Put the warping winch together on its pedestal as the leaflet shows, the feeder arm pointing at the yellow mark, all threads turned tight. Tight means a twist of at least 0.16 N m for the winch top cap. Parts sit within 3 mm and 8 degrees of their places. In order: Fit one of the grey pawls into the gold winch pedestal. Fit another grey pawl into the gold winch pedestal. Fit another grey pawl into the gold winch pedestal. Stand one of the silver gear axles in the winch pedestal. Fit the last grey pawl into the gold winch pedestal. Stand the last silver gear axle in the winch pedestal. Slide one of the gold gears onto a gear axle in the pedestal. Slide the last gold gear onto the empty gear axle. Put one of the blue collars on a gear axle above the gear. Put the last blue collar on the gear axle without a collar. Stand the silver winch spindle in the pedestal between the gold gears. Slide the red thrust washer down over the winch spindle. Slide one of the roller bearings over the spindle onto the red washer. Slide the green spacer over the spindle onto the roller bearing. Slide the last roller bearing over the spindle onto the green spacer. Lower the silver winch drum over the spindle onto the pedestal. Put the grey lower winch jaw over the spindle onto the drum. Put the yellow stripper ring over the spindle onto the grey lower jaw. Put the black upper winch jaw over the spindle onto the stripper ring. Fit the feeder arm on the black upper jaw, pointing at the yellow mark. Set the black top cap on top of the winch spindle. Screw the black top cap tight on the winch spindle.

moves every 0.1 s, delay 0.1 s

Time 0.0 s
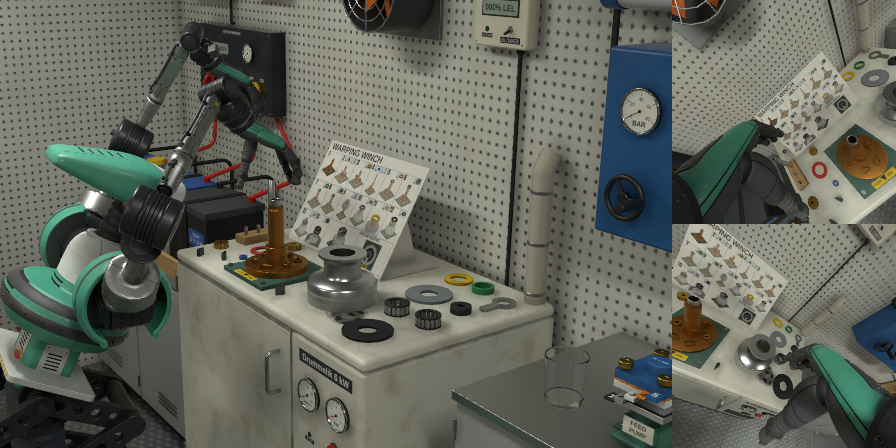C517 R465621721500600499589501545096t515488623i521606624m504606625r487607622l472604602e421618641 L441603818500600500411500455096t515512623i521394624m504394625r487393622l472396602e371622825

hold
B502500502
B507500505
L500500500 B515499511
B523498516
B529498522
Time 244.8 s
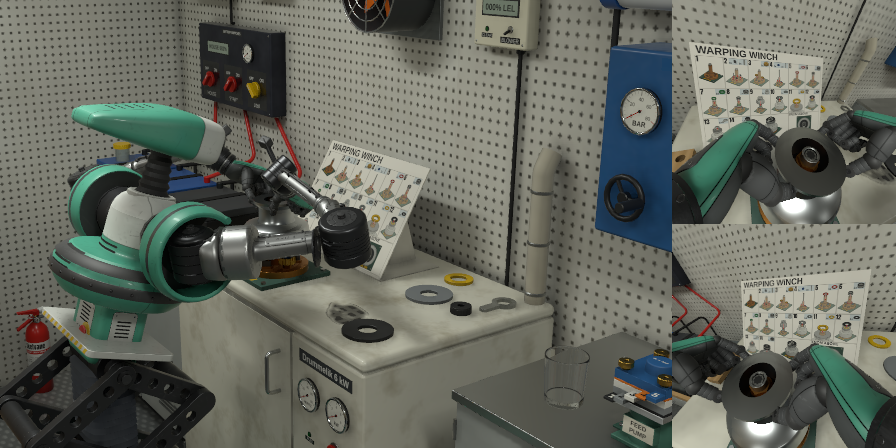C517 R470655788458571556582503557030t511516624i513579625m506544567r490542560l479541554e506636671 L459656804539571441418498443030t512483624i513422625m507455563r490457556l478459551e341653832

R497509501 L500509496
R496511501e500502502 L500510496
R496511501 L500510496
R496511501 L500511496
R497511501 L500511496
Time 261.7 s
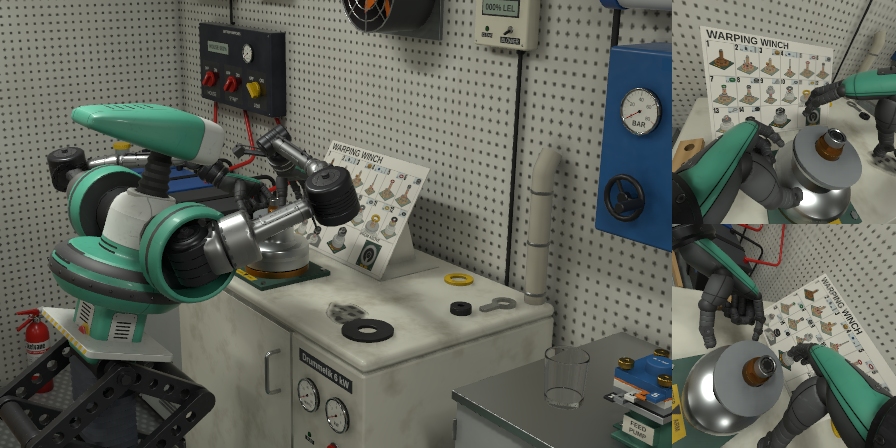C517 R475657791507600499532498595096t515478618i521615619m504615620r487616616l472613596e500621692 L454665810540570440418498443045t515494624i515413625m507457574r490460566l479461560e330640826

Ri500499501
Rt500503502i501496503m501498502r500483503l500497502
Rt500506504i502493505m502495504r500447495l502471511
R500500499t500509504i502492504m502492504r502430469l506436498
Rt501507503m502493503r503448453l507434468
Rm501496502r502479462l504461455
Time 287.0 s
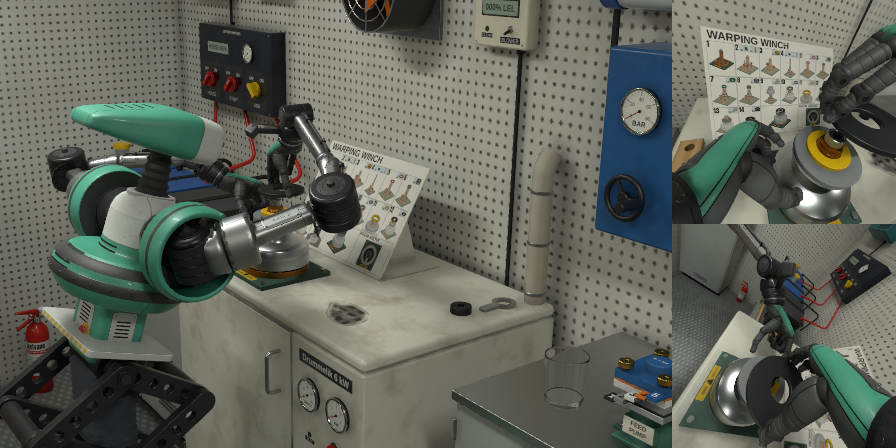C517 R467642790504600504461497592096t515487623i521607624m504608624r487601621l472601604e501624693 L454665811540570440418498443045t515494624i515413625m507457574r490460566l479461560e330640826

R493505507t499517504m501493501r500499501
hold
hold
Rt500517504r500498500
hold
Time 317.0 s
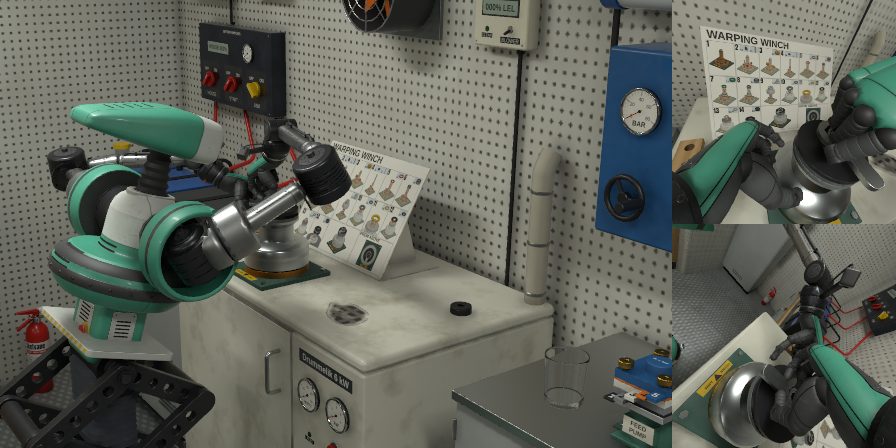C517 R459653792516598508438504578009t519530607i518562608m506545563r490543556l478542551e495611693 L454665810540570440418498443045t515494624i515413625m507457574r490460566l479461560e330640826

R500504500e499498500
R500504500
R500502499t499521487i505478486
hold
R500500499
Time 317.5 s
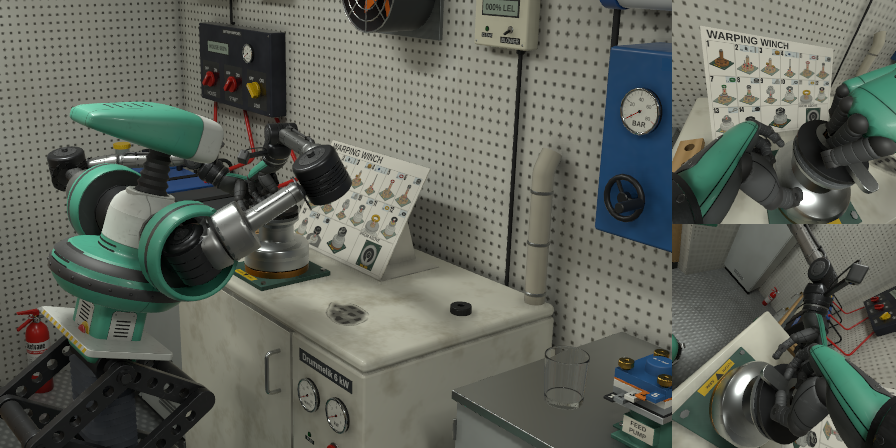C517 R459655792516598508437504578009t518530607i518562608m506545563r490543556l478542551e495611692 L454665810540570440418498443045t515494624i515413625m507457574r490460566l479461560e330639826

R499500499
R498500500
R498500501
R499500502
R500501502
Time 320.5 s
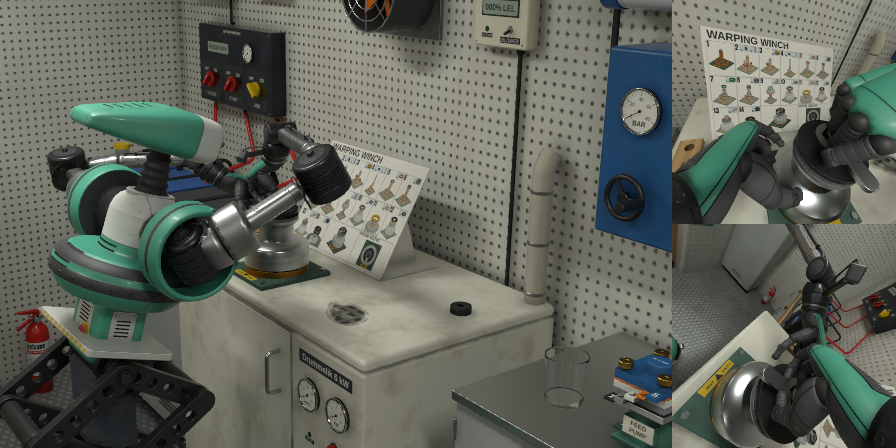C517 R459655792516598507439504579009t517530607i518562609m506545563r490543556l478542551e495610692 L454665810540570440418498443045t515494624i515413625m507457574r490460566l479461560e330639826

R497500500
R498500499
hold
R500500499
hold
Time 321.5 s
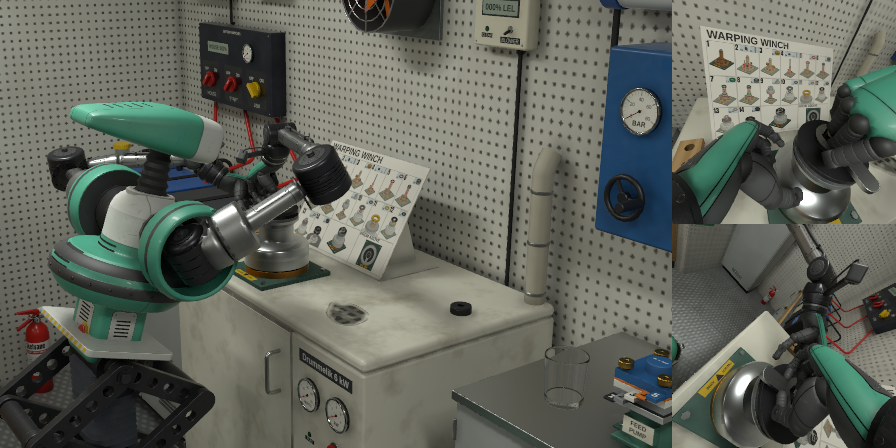C517 R459655792516598507439504579008t517530607i518562609m506545563r490543556l478542551e495611692 L454665810540570440418498443045t515494624i515413625m507457574r490460566l479461560e330639826

R498500501
hold
R497500500
R498501499
hold
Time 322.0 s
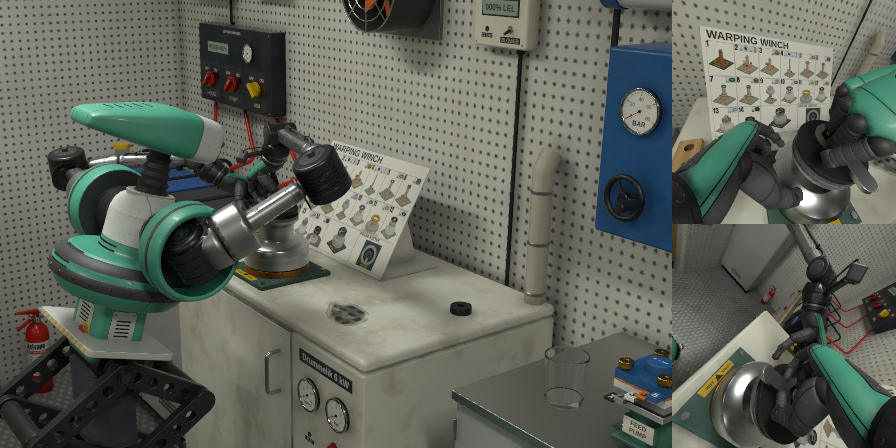C517 R459655792516598508439504579009t517530607i518562609m506545563r490543556l478542551e495611692 L454665810540570440418498443045t515494624i515413625m507457574r490460566l479461560e330639826

R499501499499500500500
R500501500
Rt500521487i505478484
hold
R500500501
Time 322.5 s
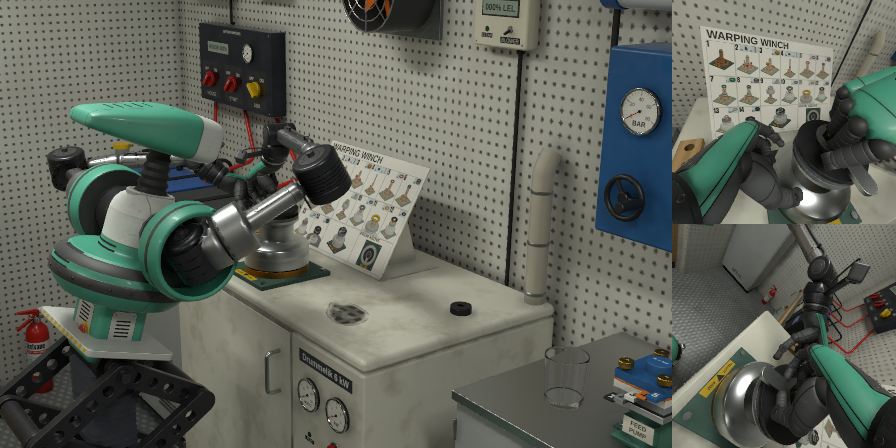C517 R458656792516598507439505579008t517530607i518562609m506545563r490543556l478542551e495611692 L454665810540570440418498443045t515494624i515413625m507457574r490460566l479461560e330639826

hold
hold
hold
R500502501
hold
R500503501
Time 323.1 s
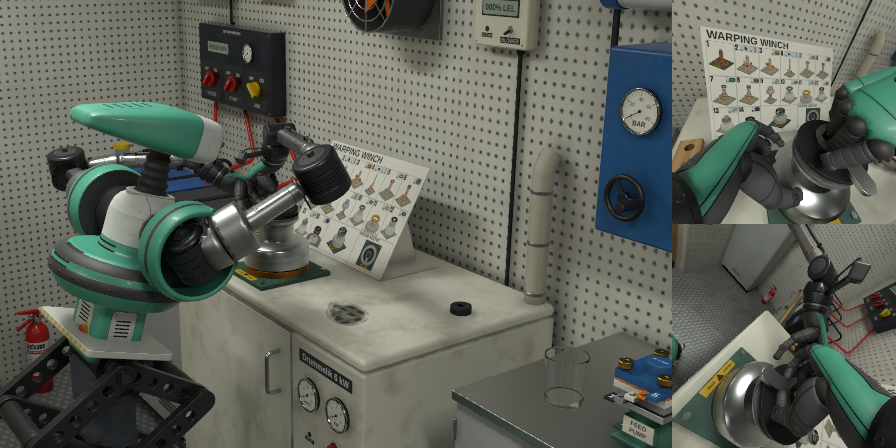C517 R458656792516598507439504579008t517530607i518562609m506545563r490543556l478542551e495611693 L454665810540570440418498443045t515494624i515413625m507457574r490460566l479461560e330639826

R500503501
hold
hold
R500500501
R500498501
hold
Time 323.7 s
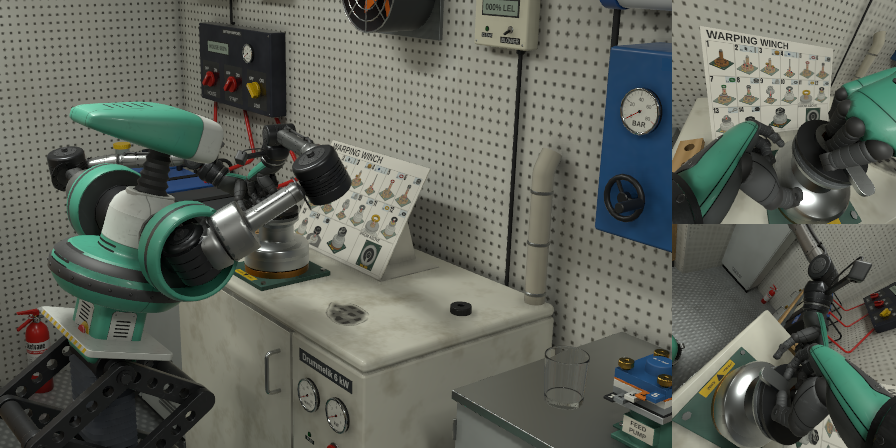C517 R459656792516598507439505579009t517530607i518563609m506545563r490543556l478542551e495611693 L454665810540570440418498443045t515494624i515413625m507457574r490460566l479461560e330639826

R500498501
hold
hold
hold
R501498500501501502500
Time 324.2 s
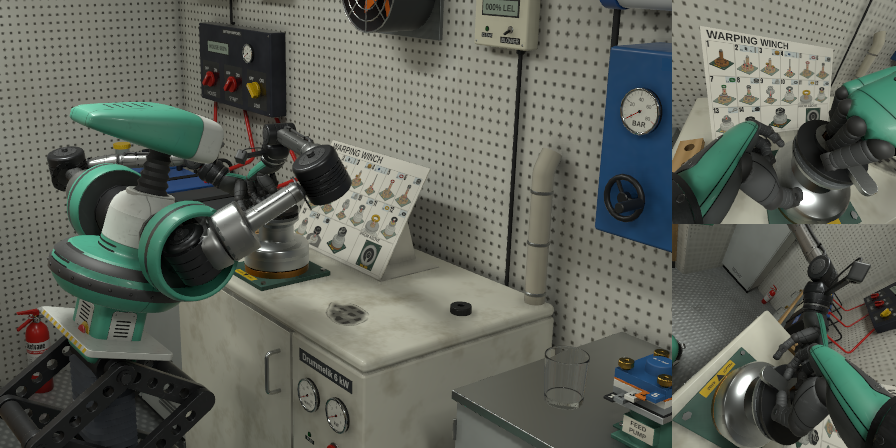C517 R458656792516598507439505579008t517530607i518562609m506545563r490543556l478542551e495611693 L454665810540570440418498443045t515494624i515413625m507457574r490460566l479461560e330639826

R501498500501502504500
R501497500501502505500
R501497500501502505500
R501498500
hold
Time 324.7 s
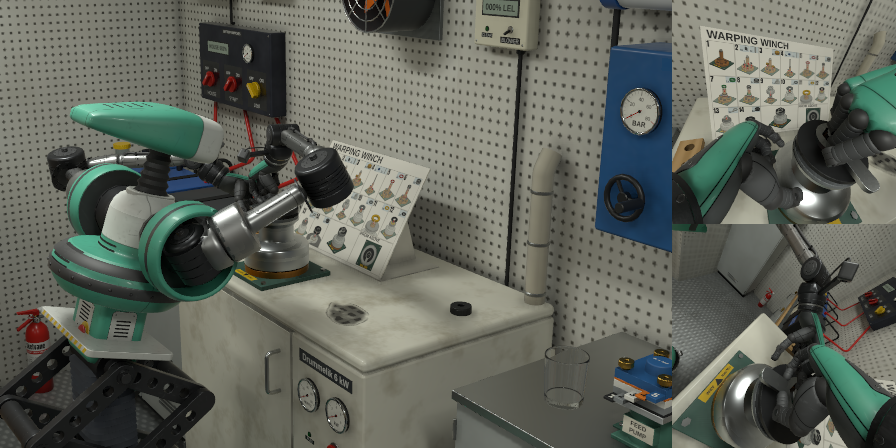C517 R459655792510599508441500581008t516530607i518562609m506545563r490543556l478542551e496612691 L454665810540570440418498443045t515494624i515413625m507457574r490460566l479461560e330639826

R500500499
R501500500
hold
R500499502
hold
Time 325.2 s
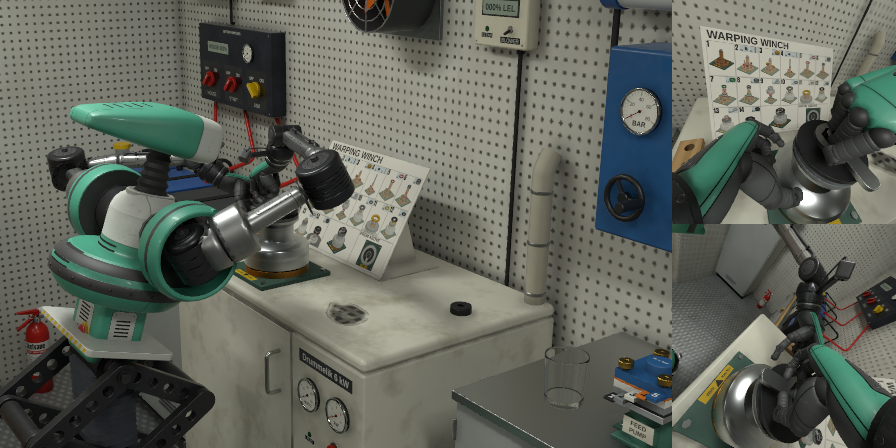C517 R459655792509599508441499581008t515531607i518562609m506545563r490543556l478542551e497613691 L454665810540570440418498443045t515494624i515413625m507457574r490460566l479461560e330639826

R499500502
R498500501
Rt502520488
R498500499
hold
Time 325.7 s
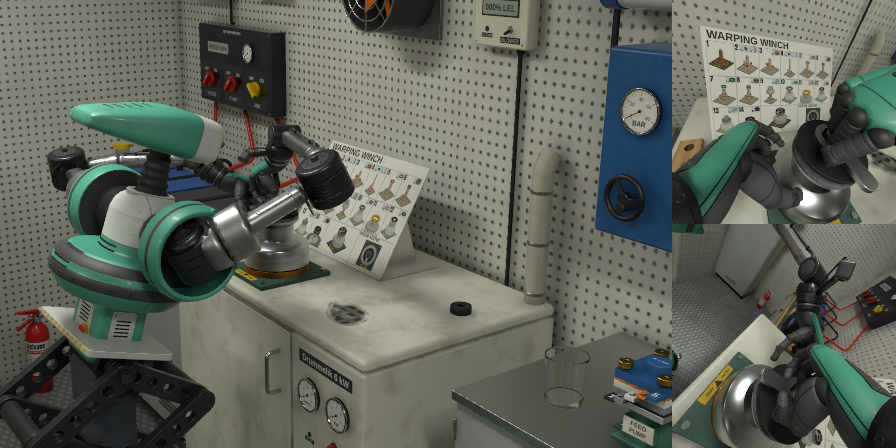C517 R459655792509599508442499581008t516530607i518562609m506545563r490543556l478542551e496613691 L454665810540570440418498443045t515494624i515413625m507457574r490460566l479461560e330639826

R499500499
R501500499
hold
R502500500
R501501501e499498500
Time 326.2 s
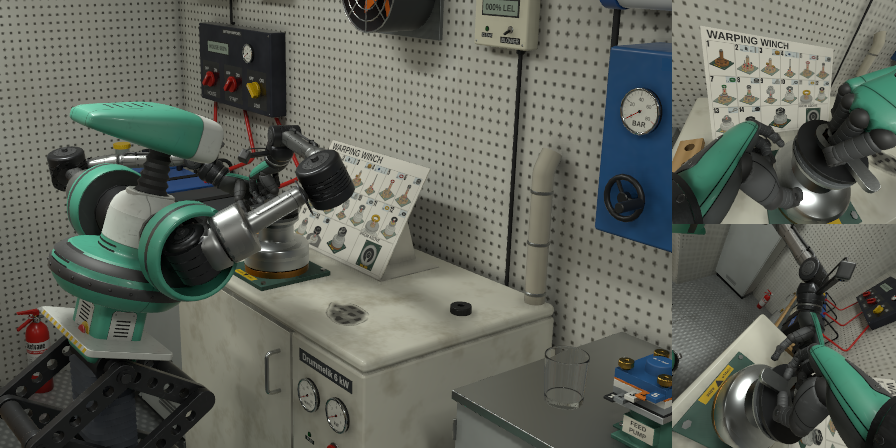C517 R459655792509599508441499581008t515530607i518562609m506545563r490543556l478542551e497613691 L454665810540570440418498443045t515494624i515413625m507457574r490460566l479461560e330639826

R501501502e499498500
R500501502e499499501
Re500500500
R499501501t503521488
R498501500
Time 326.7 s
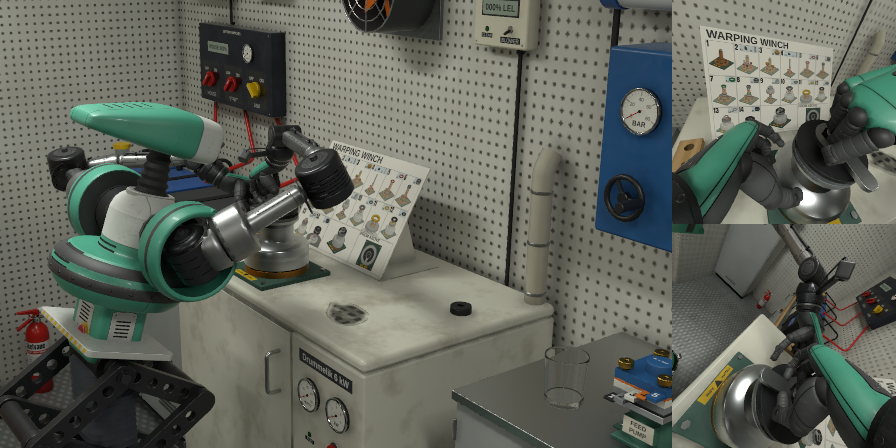C517 R459655792509599508441499581008t516530607i518562609m506545563r490543556l478542551e496612691 L454665810540570440418498443045t515494624i515413625m507457574r490460566l479461560e330640826

hold
R499502499
R500502499
R501502500
R501502500
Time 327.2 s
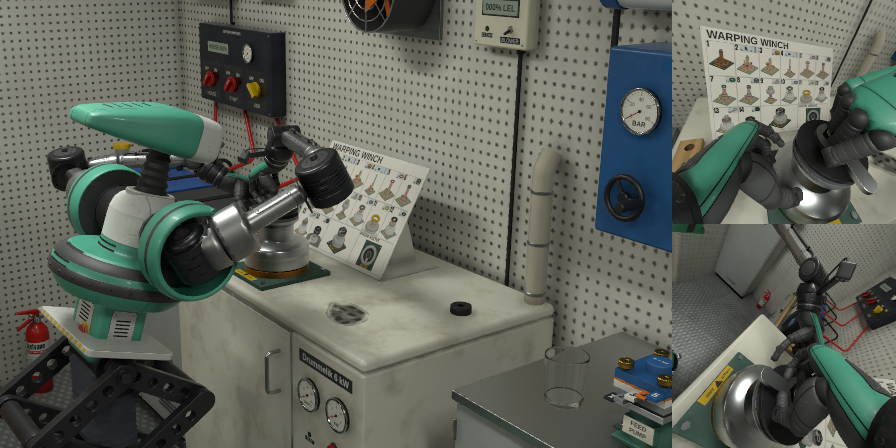C517 R458655792510599508441499581009t516530607i518562608m506545563r490543556l478542551e496612691 L454665810540570440418498443045t515494624i515413625m507457574r490460566l479461560e330639826

hold
hold
hold
R500503500
R500504500
R500505500
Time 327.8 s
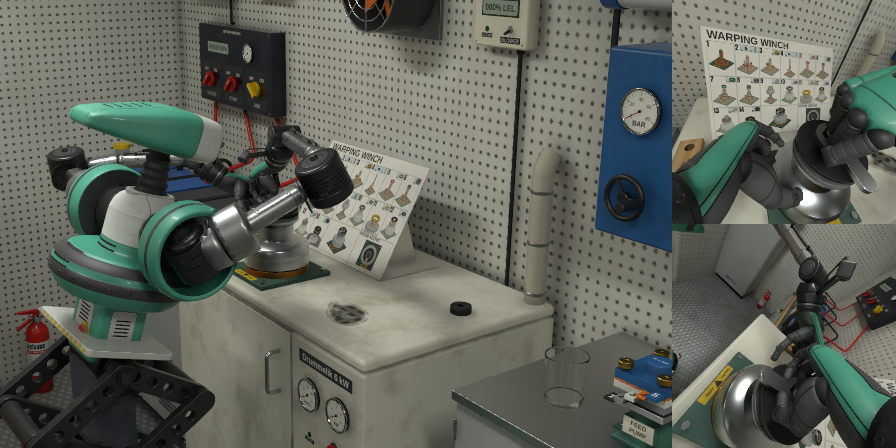C517 R459655792510599508441499581009t516530607i518562608m506545563r490543556l478542551e496612691 L454665810540570440418498443045t515494624i515413625m507457574r490460566l479461560e330639826

R500506500
R500499500
hold
hold
R500500500
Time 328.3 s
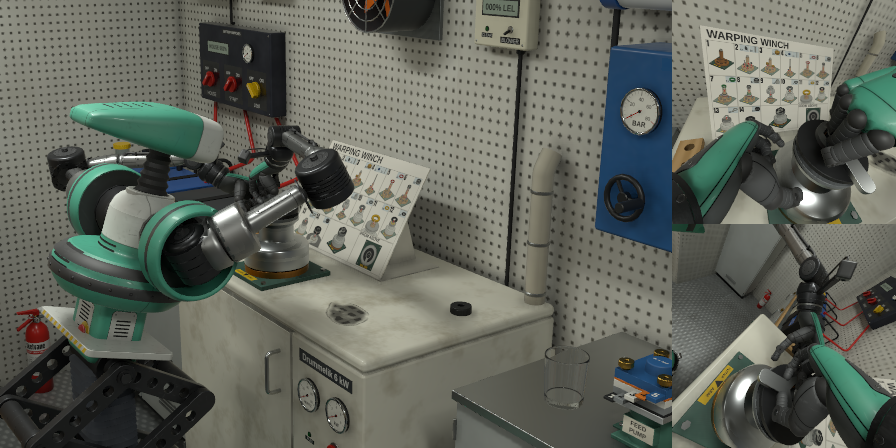C517 R459656792509599508441499581009t517530607i518562608m506545563r490543556l478542551e496612691 L454666811540570440418498443045t515494624i515413625m507457574r490460566l479461560e330639826

hold
hold
R500497499
R500495499
Rt503522487i504479485
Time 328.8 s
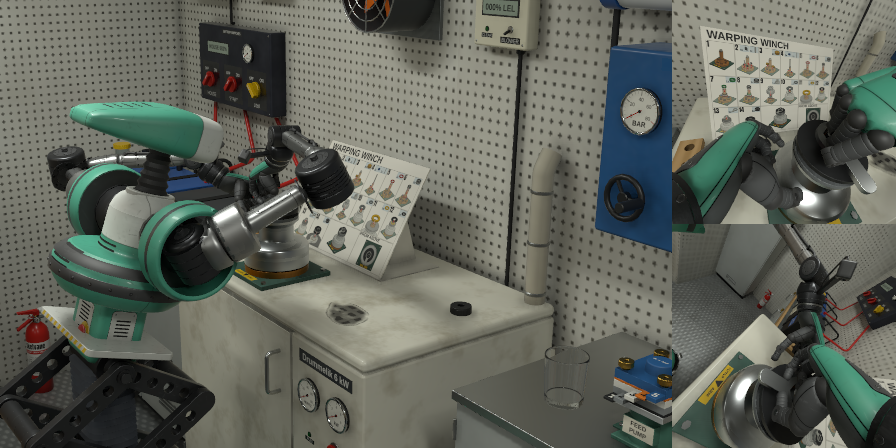C517 R459655792509599508441499581009t517530607i518562608m506545563r490543556l478542551e496612691 L454665811540570440418498443045t515494624i515413625m507457574r490460566l479461560e330639826

R500497500
hold
hold
hold
R500499500498501502500
R500500500497502504500
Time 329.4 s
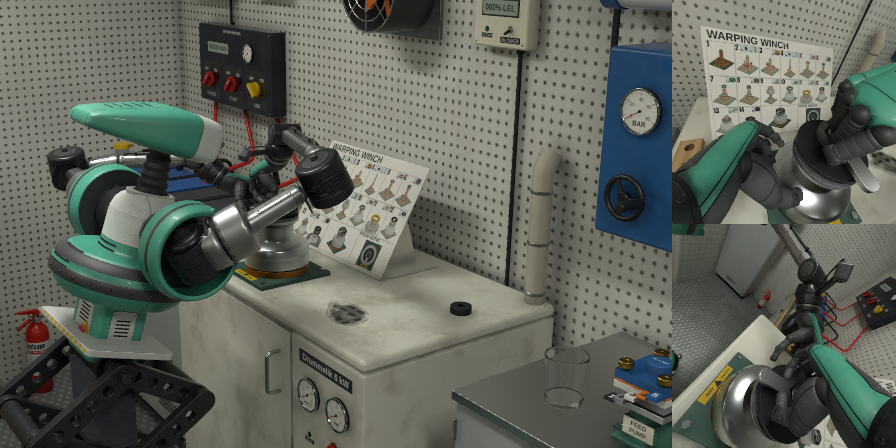C517 R459655792509599508441499581009t517530607i519562608m506545563r490543556l478542551e496612691 L454665810540570440418498443045t515494624i515413625m507457574r490460566l479461560e330639826

R500500500496503505500
R500500500496503505500
R500500500495504505500
R500501500496504504500
R500501500497502503500
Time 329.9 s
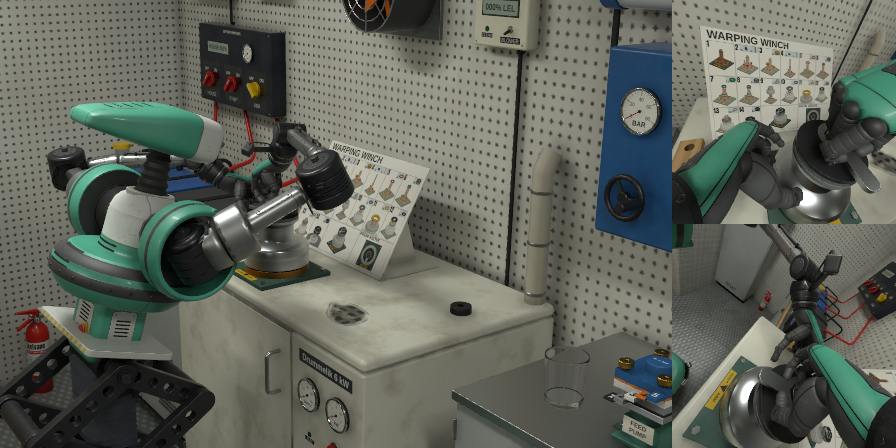C517 R459655792501600500446501584009t517530607i519562608m506545563r490543556l478542551e496613693 L454665810540570440418498443045t515494624i515413625m507457574r490460566l479461560e330639826

hold
R501499499
R501499499
R501499500
hold
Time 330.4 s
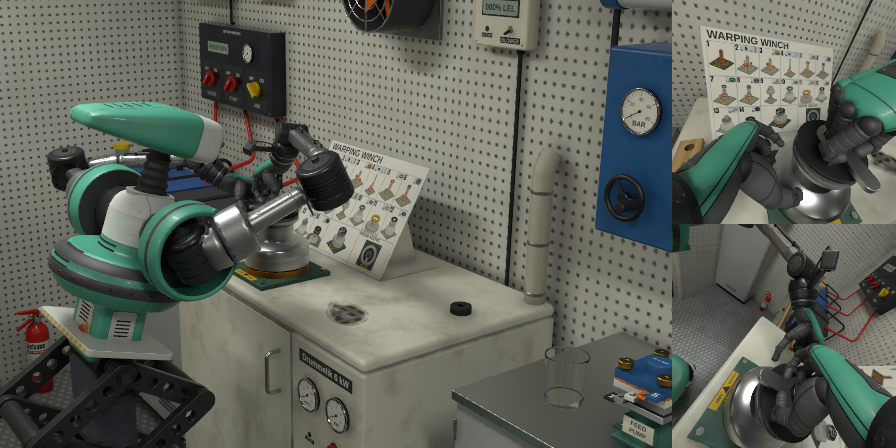C517 R459655792499600498447501585009t517530607i519562608m506545563r490543556l478542551e497614693 L454665810540570440418498443045t515494624i515413625m507457574r490460566l479461560e330639826

R500500501
R499500501
R499500500
hold
R499500499
